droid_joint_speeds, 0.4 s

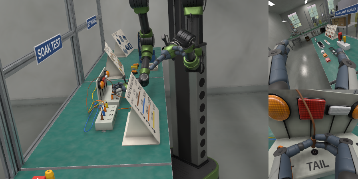R joints -37 -38 93 78 53 36, 301 -334 883, 54 -83 -17, -82 -56 13, 4, tips 0 -10 126, 12 12 130, -12 11 131. L joints 31 0 131 34 -68 46, 571 464 1253, 81 58 -7, 50 -75 -43, 126, tips 0 75 145, 12 -74 147, -12 -74 147. Torso joints 734. Base. Camera 1475 1314 1556, -61 -73 -32, -75 66 -9

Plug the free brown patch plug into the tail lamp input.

[0.03, 0.00, 0.00, -0.02, -0.04, 0.02, 1.00, 0.000, 0.000, 0.000, 0.000, 0.000, 0.000, 0.000, 0.000, 0.000, 0.00, 0.00, 0.00, 0.00, 0.00, 0.00, 0.00, 0.000, 0.000, 0.000, 0.000, 0.000, 0.000, 0.000, 0.000, 0.000, 0.000, 0.000, 0.000, 0.000]
